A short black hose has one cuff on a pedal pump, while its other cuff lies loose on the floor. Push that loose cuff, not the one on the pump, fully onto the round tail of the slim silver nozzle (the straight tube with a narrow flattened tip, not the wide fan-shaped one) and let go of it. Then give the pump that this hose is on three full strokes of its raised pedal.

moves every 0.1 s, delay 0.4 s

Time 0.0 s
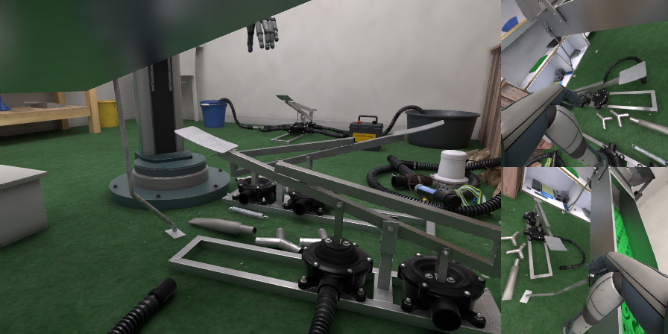C515 R412480508500600500537500407093t515490622i521603619m504605623r487605619l472601598e394349515 L504476531499600500463500593093t515510622i521397619m504395623r487394619l472398598e497347579

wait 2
Li501500500r500508502l500502501
Li502500500m501500500r500536501l501519507
Li502500500m502500500r501558485l504543503
Lr503560464l508560482
Lr504538462l509548467
Lr503515473l506525473
Ll502506488
Lr500501495l501501495
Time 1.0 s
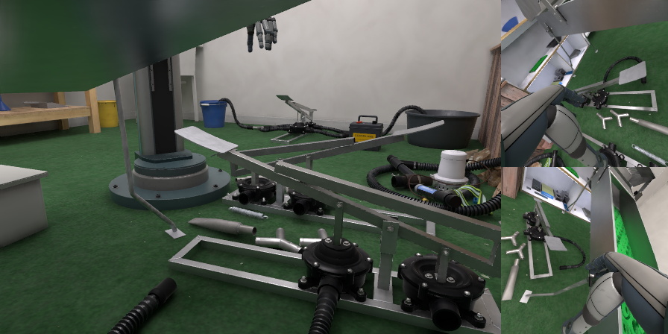C515 R412480508500600500537500407093t515490622i521603619m504605623r487605619l472601598e394349515 L504476531499600500463500593093t515510622i523397619m505395623r487430620l473419605e497347579

Ll501501496
Ri501500500r500493502l500498501 Lr500501498
Ri502500500m501500500r500464501l501481507
Rm502500500r501442485l504457503 Ll501500499
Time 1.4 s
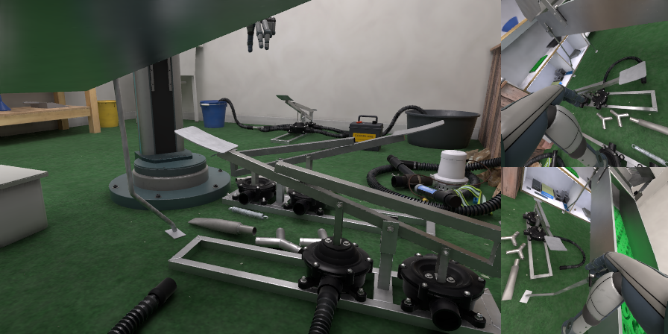C515 R412480508500600500537500407093t515490622i521603619m504605623r487605619l472601598e394349515 L504476531499600500463500593093t515510622i523397619m506395623r491468581l481467575e497347579

Rm502500500r503440464l509440482 Lr500500499
Ri501500500r504462462l509452467
Rr503484473
Rr501498490l502495487
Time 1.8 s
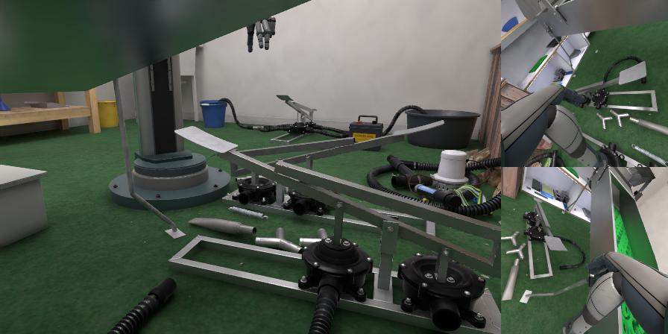C515 R412480508500600500537500407093t515490622i522603619m504605623r487593622l472596601e394349515 L504476531499600500463500593093t515510622i523397619m506395623r491469579l481468571e497347579

Rt500501500i500499500m500499500r500499495l502498494 Lt500499500i500501500m500501500
R502499499500500501500t500512500i500490503m500488500r500499496l501499497 L499500500499498500500t500488500i500511503m500512500
R504498496499499503500i500490503r500499497 L498499499499496500500
R507495492498497505500t500511500m500489500 L496498498498491500500t500489500m500511500
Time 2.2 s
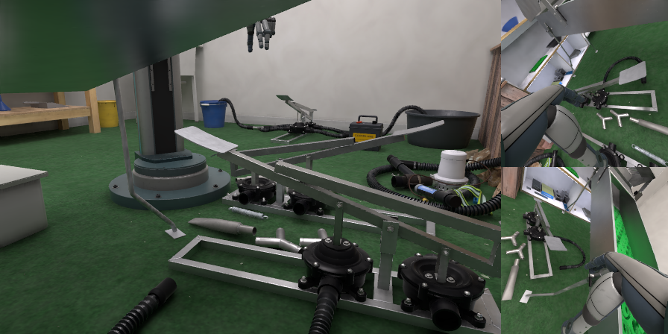C515 R412480508500600500537500407093t515490622i524603619m506605623r491532584l480534577e394349515 L504476531499600500463500593093t515510622i523397619m506395623r491469578l481468571e497347579

R511493489497497507500 L494497497496487500500i500506502
R513491487496496509500t500504500i500495501m500496500 L493496497495484500500t500496500m500504500
R513491486496495510500t500505500i500497501r500500499l501500499 L493496496495483500500t500497500i500505501m500501500r500500499
R514491485496495510500t501518499i499491501m500491499r500499496l501499497 L493496496496483500500t500488500i500508501m500505500r500501496l501500497
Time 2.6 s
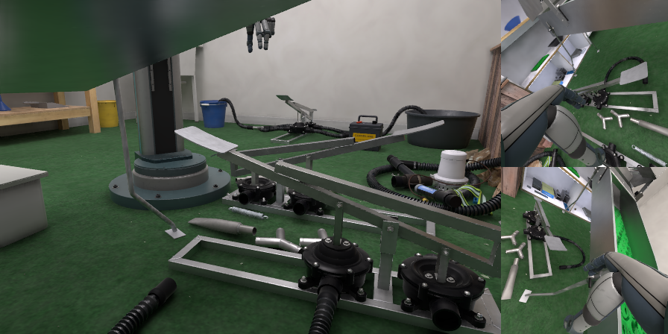C515 R413479507498600499538500407081t515499622i524596621m506596623r491531579l481532571e395348516 L504476530499600499461500592081t515501622i523405621m506404623r491469578l481468571e495347578

R513490485496495510500t500504500i500497501m500497500r500500499l501500500 L493496496496482500500t500498500i500501500m500503500r500500499l501500500e481500493
R513490485496495509500t501513499i500491501m500492499r500499497l501500498 L492496496495482500500t500490499i500504500m500508499r500501497l501500498e490501496
R512490484496495509500t499491500i500503500m500504500r500500501l500501502 L493496496495482501500t500505500i500496500m500498500r500499502l501500502e497502498
R511490484497495509500r500500501e515496518 L493496497496483501500e501502499
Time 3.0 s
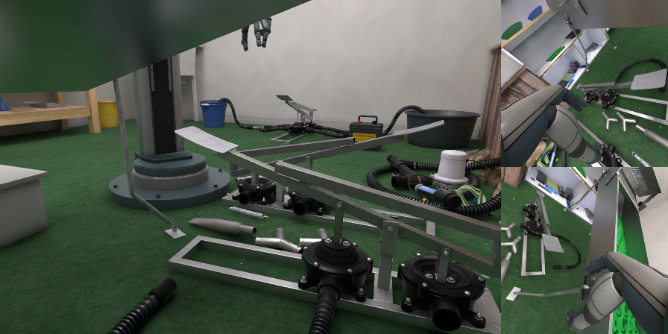C515 R418476502486599493544500410069t515506622i524590623m506590623r491532578l481532570e404343523 L501475529500600493441506580069t515495622i523411623m506410623r491469578l481468571e487346574

R511489484497495509500e509496513 L493496496496482501500t500507500e500502498
R511490485497495508500e505497509 L493496496496482500500e500503498
R510490485497494508500e504498507 L493496496496482500500e505505499
R510489484497494508500e503498506 L494495496496482501500e506505499
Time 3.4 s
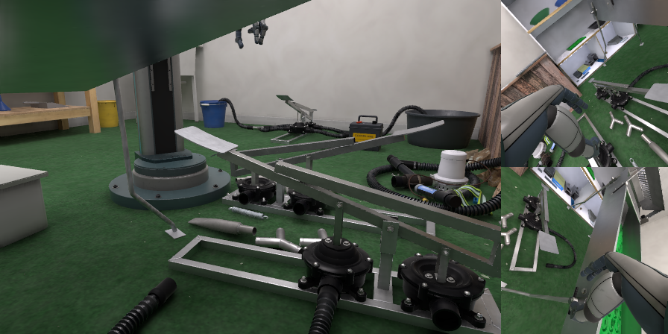C515 R423472495473595486550502413052t516516622i524583624m506584622r491531576l482532569e413340533 L498473527502599486421510561057t515487622i523415623m506415623r492469576l482468569e482346572

R510489484498494508500e502499504 L494495496496482501500
R509490483498494508500e501499502 L493495496496482501500
R508490482498494507500e500500501 L493495496497482501500
R508489483498494507500e499499499 L494495496497483502500
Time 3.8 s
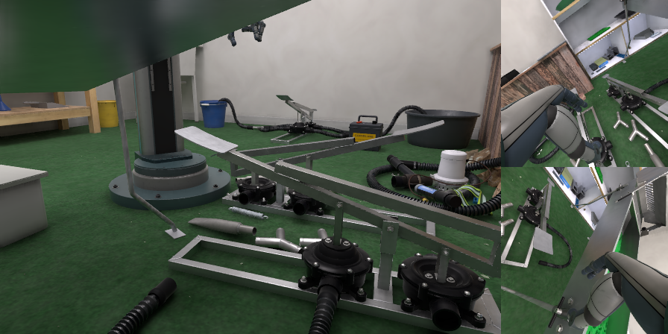C515 R427467488463590479556505418067t515506622i523589623m506589623r491531578l481532570e416339538 L495471525506598481408513537068t515494622i523411623m506411623r492468578l482468571e483348572

R508489483498493507500e497499498 L494495496496483502500
R507489483498493507500e496499496 L494494496496482501500
R505489483498494507500e494499495 L493494496497483501500
R504491486499495505500e496499496 L495495497498487501500
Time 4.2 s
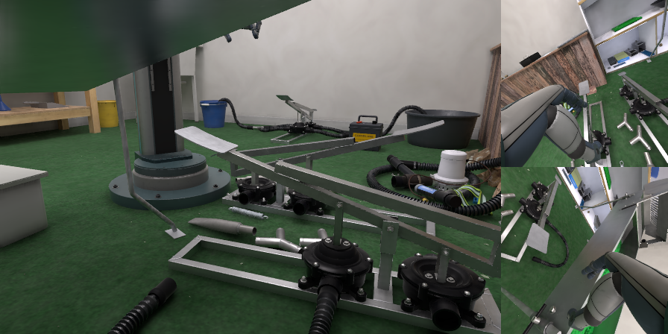C515 R431462481455585473563509423067t515506622i523589623m506589623r491531578l481532570e417339539 L493469523510597478401513510068t515494622i523411623m506411623r492468578l482468571e482350570

R503494490499496504500e499500499 L497497498498490501500
R502496495e501500501 L499498498499494501500
R501499498 L499500499
hold
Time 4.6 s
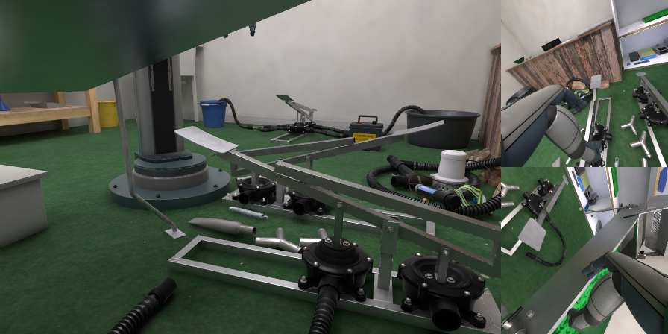C515 R434457473449579466569513429067t515506622i523589623m506589623r491531578l481532570e415338538 L490466522514596476402510483068t515494622i523411623m506411623r492468578l482468571e481351569

hold
hold
R500501500 L500501500
R500504500e500504500 L500504500e500504500
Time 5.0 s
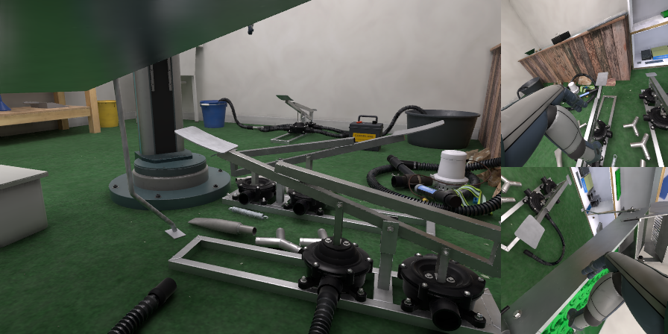C515 R435455470448577463571515431067t515506622i523589623m506589623r491531578l481532570e415338537 L489465521515596476404509474068t515494622i523411623m506411623r492468578l482468571e481352568

R500508500e499509501 L500508500e500509501
R500513500e499513501 L500513500e500513501
R500516500e500516501 L500516500e500516500
R500520500e500519500 L500520500e500519500
R500524500e501523499 L500524500e500523499
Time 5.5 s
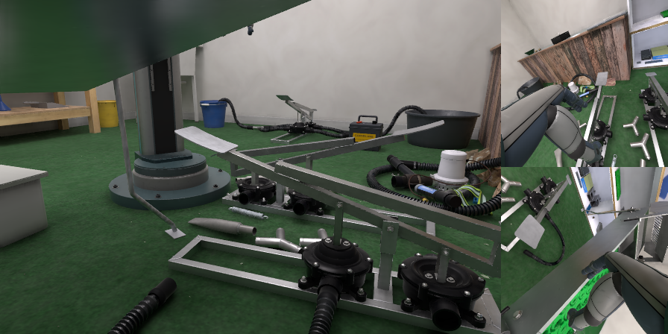C515 R435456470448577463571515431067t515506622i523589623m506589623r491531578l481532570e415339537 L489466521515596476404509474068t515494622i523411623m506411623r492468578l482468571e481353568

R500527500e501525497 L500527500e500525498
R500525500e501524498 L500525500e500524498
R500521500e500521500 L500521500e500521500
R500520500e500520501 L500520500e500520500
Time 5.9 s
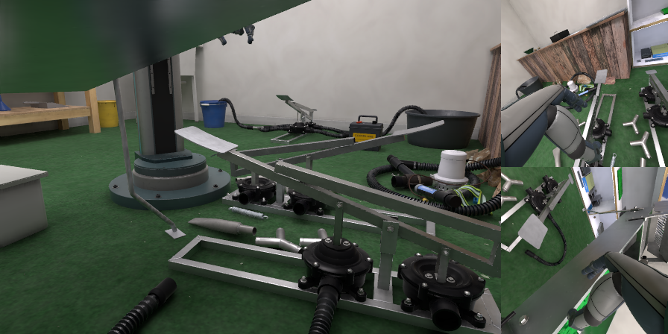C515 R435463470448577463571515431067t515506622i523589623m506589623r491531578l481532570e415346537 L489473521515596476404509474068t515494622i523411623m506411623r492468578l482468571e481360568

R500520500e500520500 L500520500e500520500
R500520500e500520500 L501519500e500519500
R500520500e500520500 L501520500e500520500
R500519500e499520500 L500520500e500520500
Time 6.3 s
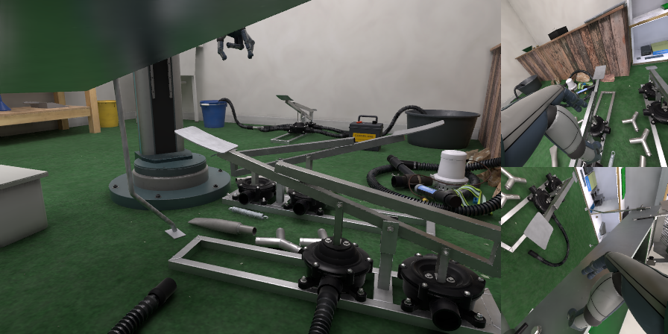C515 R435474470448577463571515431067t515506622i523589623m506589623r491531578l481532570e415356537 L489484521515596476404509474068t515494622i523411623m506411623r492468578l482468571e481370568

R500521500e500521500 L500521500e500521500
R500520500e500520501 L500520500e500520500
R500520500e500520501 L500520500e500520501
R500520500e499520500 L500520500e500520500
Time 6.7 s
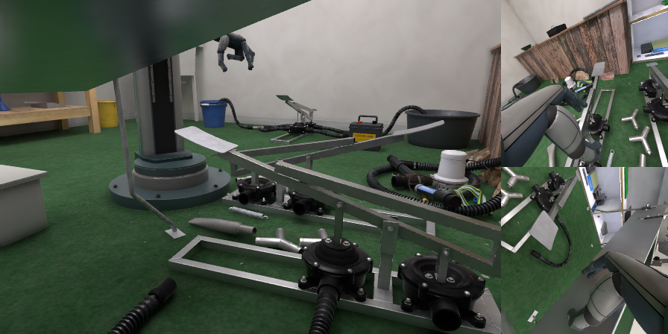C515 R435483470448577463571515431067t515506622i523589623m506589623r491531578l481532570e415365536 L489493521515596476404509474068t515494622i523411623m506411623r492468578l482468571e481379568

R500520500e500520500 L500520500e500520500
R500520500e500520500 L500520500e500520500
R500520500e500520500 L500520500e500521500
R500520500e500520500 L500520500e500520500
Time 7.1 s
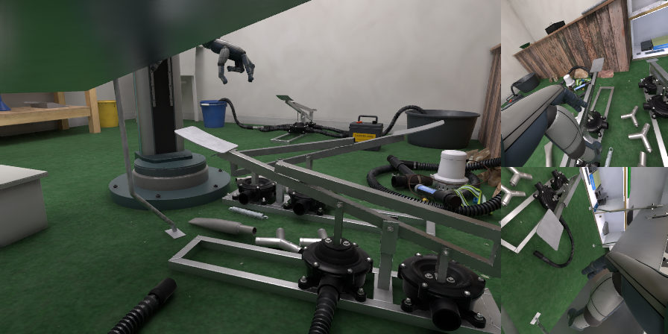C515 R435492470448577463571515431067t515506622i523589623m506589623r491531578l481532570e415374537 L489502521515596476404509474068t515494622i523411623m506411623r492468578l482468571e481388568

R500520500e500520500 L500520500e500520500
R500521500e500521500 L500520500e500521500
R500521500e500521500 L500521500e500521500
R500520500e500520500 L500520500e500520500
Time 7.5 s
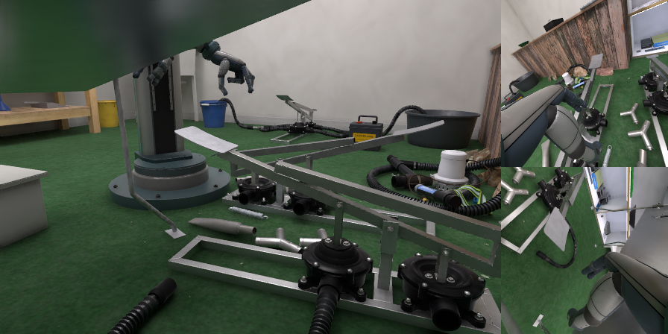C515 R435501470448577463571515431067t515506622i523589623m506589623r491531578l481532570e415383537 L489511521515596476404509474068t515494622i523411623m506411623r492468578l482468571e481397568

R500519500e499519501 L500519500e500519500
R500520500e500520500 L500521500e500521500
R500520500e500520500 L500521500e500521500
R500520500e500520500 L500519500e500520500
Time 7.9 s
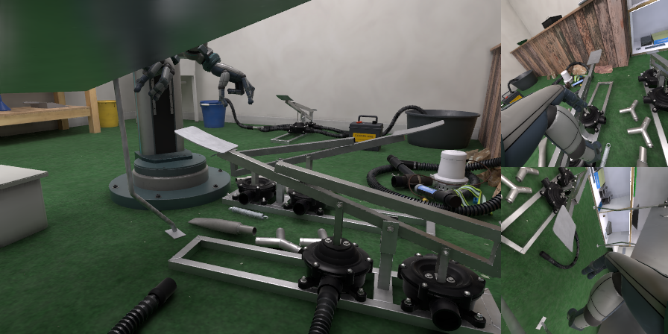C515 R435510470448577463571515431067t515506622i523589623m506589623r491531578l481532570e415392537 L489520521515596476404509474068t515494622i523411623m506411623r492468578l482468571e481406568

R500520500e500520500 L500519500e500520500
R500519500e500519501 L500519500e500519501
R500516500e499517502 L500516500e500517502
R500512500e498514503 L500512500e500514503
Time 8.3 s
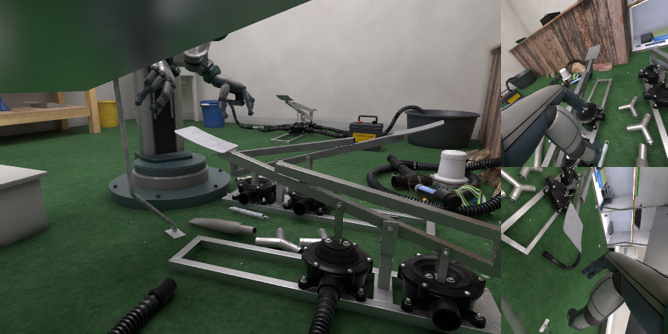C515 R435518470448577463571515431067t515506622i523589623m506589623r491531578l481532570e415401537 L489529521515596476404509474068t515494622i523411623m506411623r492468578l482468571e481415568

R500508500e499509502 L500508500e500509502
hold
hold
hold
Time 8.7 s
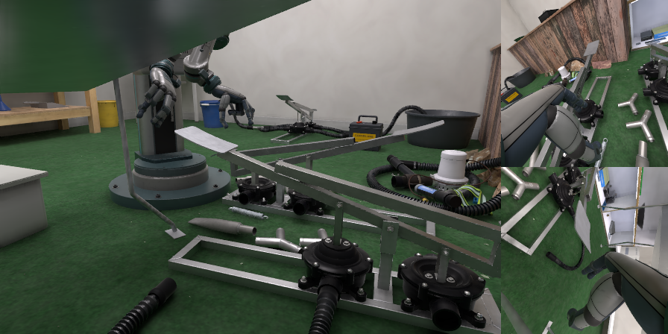C515 R435526470448577463571515431067t515506622i523589623m506589623r491531578l481532570e415409537 L489536521515596476404509474068t515494622i523411623m506411623r492468578l482468571e481423568

hold
hold
hold
R500502500 L500502500
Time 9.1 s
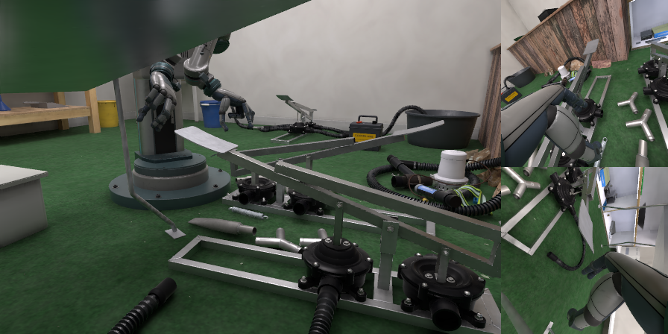C515 R435528470448577463571515431067t515506622i523589623m506589623r491531578l481532570e415411538 L489538521515596476404509474068t515494622i523411623m506411623r492468578l482468571e481425569

R500506500e500506500 L500506500e500506500
R500511500e499510500 L500511500e500511500
R500514500e499514500 L500514500e500514500
R500517500e500517500 L500517500e500517500
R500522500e501521499 L500522500e500521499
R500525500e502523498 L500525500e500524498
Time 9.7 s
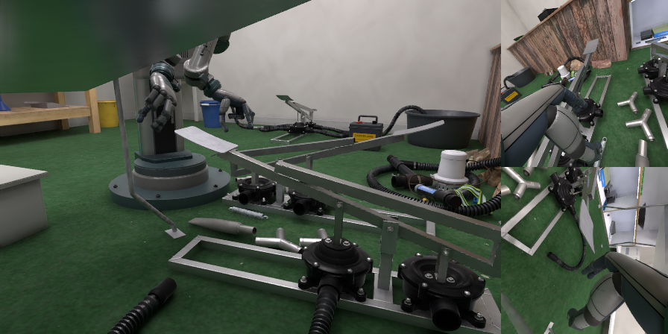C515 R435529470448577463571515431067t515506622i523589623m506589623r491531578l481532570e415412537 L489539521515596476404509474068t515494622i523411623m506411623r492468578l482468571e481426568

R500524500e501522498 L500524500e500523499
R500522500e500521499 L500522500e500521499
R500520500e500520500 L500520500e500520500
R500520500e500520500 L500520500e500520500
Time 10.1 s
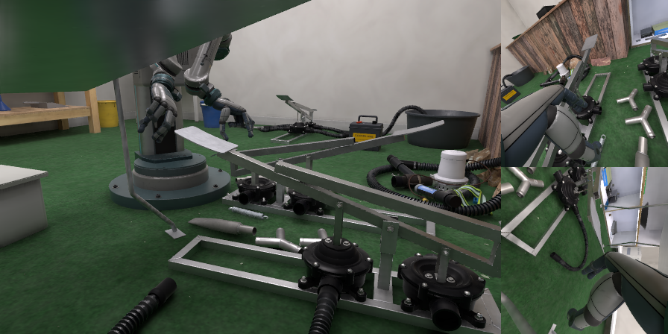C515 R435537470448577463571515431067t515506622i523589623m506589623r491531578l481532570e415420537 L489547521515596476404509474068t515494622i523411623m506411623r492468578l482468571e481434568

R500520500e500520500 L500520500e500520500
R500520500e500520500 L500520500e500520500
R500519500e499519501 L500519500e500519501
R500520500e499520501 L500520500e500520501
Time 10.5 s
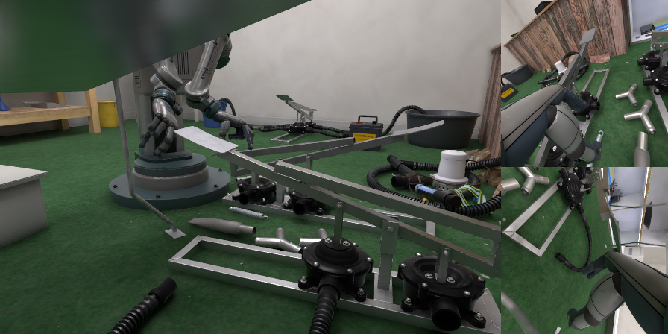C515 R435547470448577463571515431067t515506622i523589623m506589623r491531578l481532570e415430536 L489557521515596476404509474068t515494622i523411623m506411623r492468578l482468571e481444568

R500521500e500521500 L500521500e501521500
R500521500e500521500 L500521500e501521500
R500521500e500521500 L500521500e500521500
R500521500e500521500 L500521500e500521500
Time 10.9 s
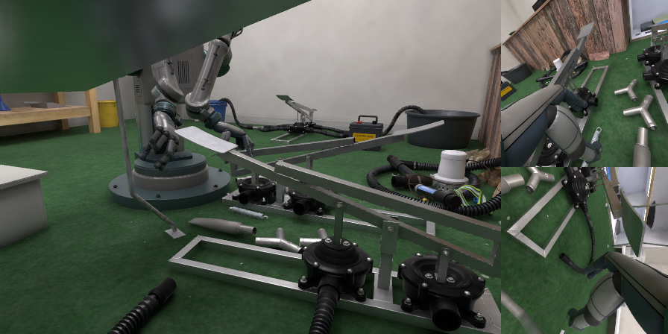C515 R435556470448577463571515431067t515506622i523589623m506589623r491531578l481532570e415438537 L489566521515596476404509474068t515494622i523411623m506411623r492468578l482468571e481452568

R500520500e500520500 L500520500e500520500
R500520500e500520500 L500520500e500520500
R500520500e500520500 L500520501e500520500
R500521500e500521500 L500521501e500521500
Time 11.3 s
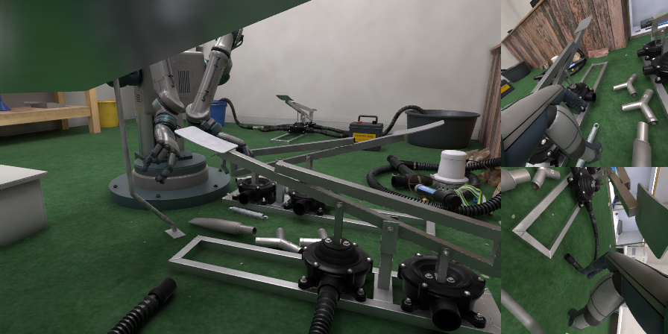C515 R435565470448577463571515431067t515506622i523589623m506589623r491531578l481532570e415448537 L489575521515596476404509474068t515494622i523411623m506411623r492468578l482468571e481462568

R500521500e500521500 L500521500e500521500
R500522500e500521500 L500522500e500521500
R500521500e500521500 L500521500e500521500
R500520500e500520501 L500520500e500520500
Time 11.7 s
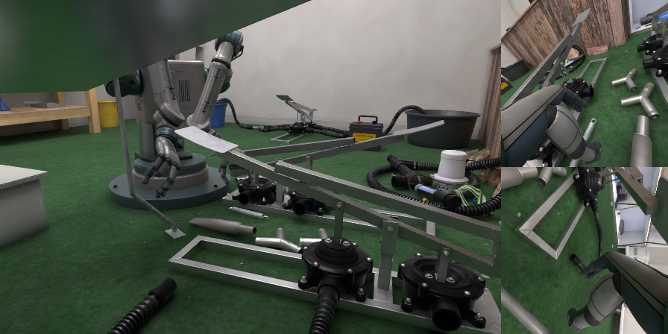C515 R435574470448577463571515431067t515506622i523589623m506589623r491531578l481532570e415456537 L489584521515596476404509474068t515494622i523411623m506411623r492468578l482468571e481470568

R500520500e500520501 L500519500e500520500
R500520500e499520500 L500520500e500520500
R500520500e499520500 L500520500e500520500
R500521500e500521500 L500521500e500521500
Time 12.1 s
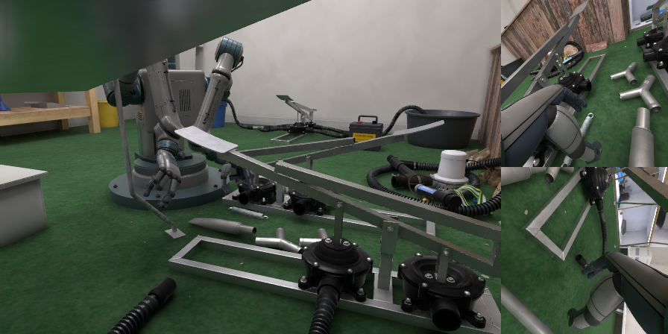C515 R435583470448577463571515431067t515506622i523589623m506589623r491531578l481532570e415466536 L489593521515596476404509474068t515494622i523411623m506411623r492468578l482468571e481480568

R500520500e500520501 L500521500e500521500
R500518500e499519502 L500518500e500519501
R500515500e498517503 L500514500e500516503
R500510500e499512502 L500510500e500511502
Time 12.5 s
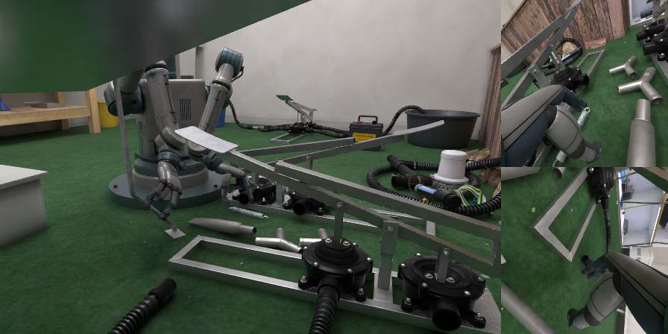C515 R435592470448577463571515431067t515506622i523589623m506589623r491531578l481532570e415475537 L489602521515596476404509474068t515494622i523411623m506411623r492468578l482468571e481488568

R500505500e500506501 L500506500e500506500
R500502500
hold
hold
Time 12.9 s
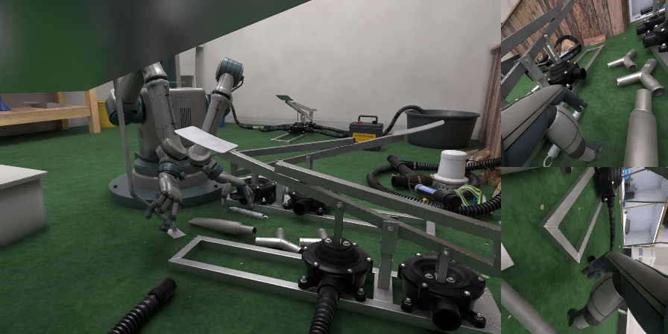C515 R435600470448577463571515431067t515506622i523589623m506589623r491531578l481532570e415483537 L489610521515596476404509474068t515494622i523411623m506411623r492468578l482468571e481497569

hold
R501502492500499500500 L497500498499497500500
R504503483500497501500 L494499496499494501500
R506506470501495502500 L489499494499490501500
R509506459500493502500 L486498493499486502500e500512494
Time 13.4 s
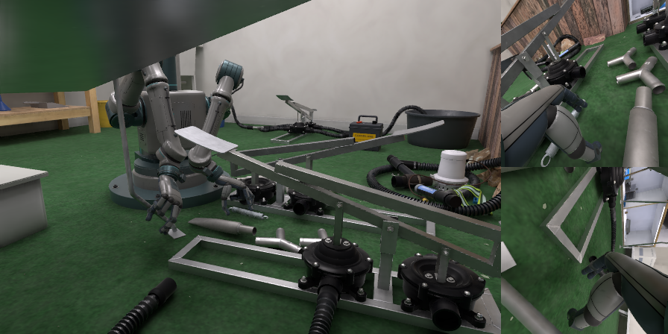C515 R435601470448577463571515431067t515506622i523589623m506589623r491531578l481532570e415484538 L489611521515596476404509474068t515494622i523411623m506411623r492468578l482468571e481498569

R509507452499492501500 L483498492499483503500e504516493
R509506451499492500500 L483497491499482503500
R509506449498492500500 L483497491498482504500
R509506448497492499500 L483498492498482504500
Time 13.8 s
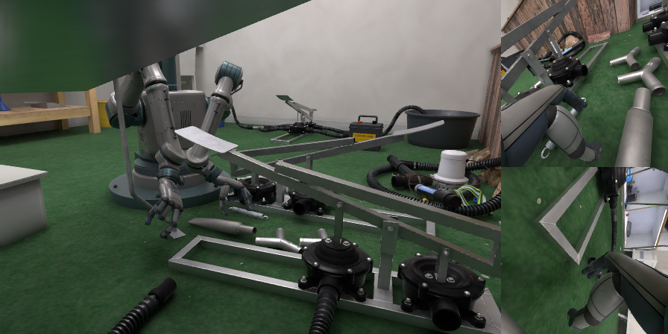C515 R437602463448576461574517434067t515506622i523589623m506589623r491531578l481532570e415487534 L487611520517596476406508466068t515494622i523411623m506411623r492468578l482468571e480499567

R509505449497492498500 L484498492498483504500e500514495
R507505448497493498500 L484498493497483504500e505516495
R505504448496493497500e510542489 L485498493497484504500
R507502451496493496500e513549494 L486499493497485505500
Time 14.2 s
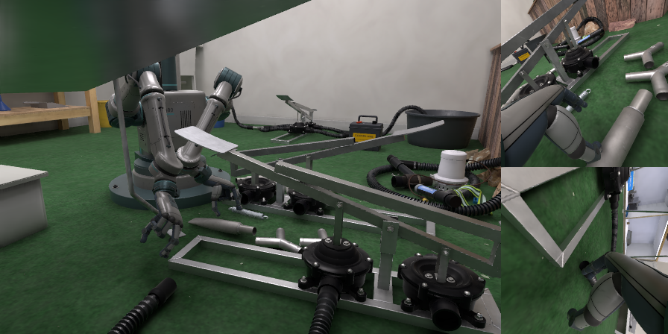C515 R441605442452575454581517443067t515506622i523589623m506589623r491531578l481532570e416498525 L479609516518596479419502442068t515494622i523411623m506411623r492468578l482468571e480505565

R508501463497495497500e505541494 L489499495498489504500
R509499476497496498500e498528493 L494499497499492502500
R503500487 L497500499499496501500
R502500495
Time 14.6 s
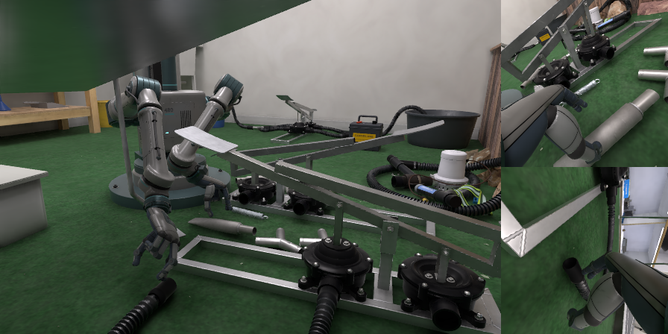C515 R445607420460574447587512451067t515506622i523589623m506589623r491531578l481532570e418514518 L472608513518596480436496423068t515494622i523411623m506411623r492468578l482468571e480511562

hold
hold
R502505498501499499500 L500506499
R504510496502498499500 L501513499499500500500
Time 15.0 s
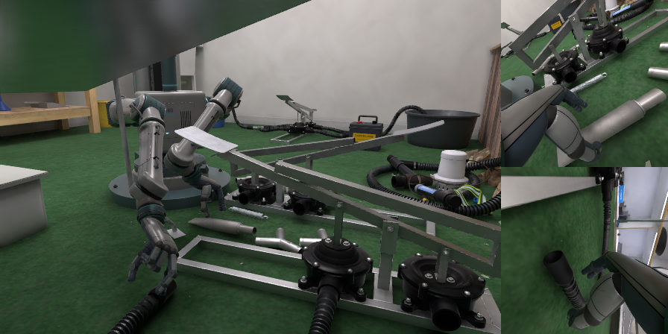C515 R448608409465574442590508456067t515506622i523589623m506589623r491531578l481532570e419527516 L469608511517597480447492416068t515494622i523411623m506411623r492468578l482468571e480514562

R505517495502497500500 L502520498
R506520495502497500500t500506500i500496500m500494500 L503523497498501500500t500494500i500504500m500506500
R503519497t500512500i500490500m500488500 L502521497t500488500i500510500m500512500
R501513498i500489500m500488500 L501514497i500511500m500512500
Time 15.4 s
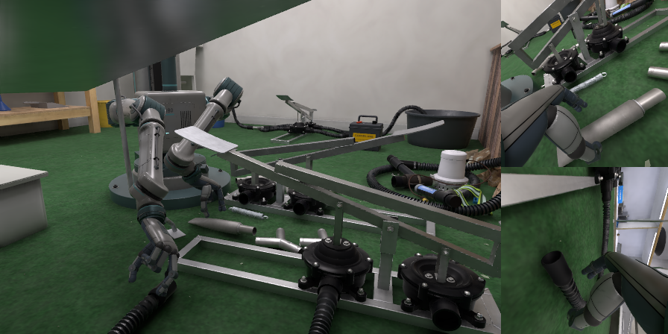C515 R448608408466574442590508457067t515506622i523589623m506589623r491531578l481532570e419528516 L469608511516596479447491416068t515494622i523411623m506411623r492468578l482468571e480514562

R500507497t500508500i500491500m500495500 L501506499t500492500i500509500m500505500
R499505497i500496500m500496500 L501502500t500502500i500504500m500504500
R498504497t501497500m500497500 Li500501500m500503500r500501499
R499504498t501511497i500491499m500489498r500499497l501499498 Lt501487497i500509499m500512498r500501496l501500498
